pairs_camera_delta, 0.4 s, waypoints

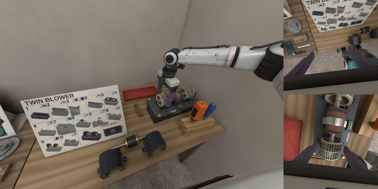R 135 26 589, 0 74 67, 37 62 -69, 100. L -375 71 181, 0 74 67, 97 -17 19, 128. Base. Camera 561, 0 -74 -67

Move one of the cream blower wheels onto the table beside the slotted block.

R: position x=+0 y=+6 z=+5 rotation rx=+0.0 ry=+0.2 rz=+0.2 | L: position x=+0 y=+0 z=+0
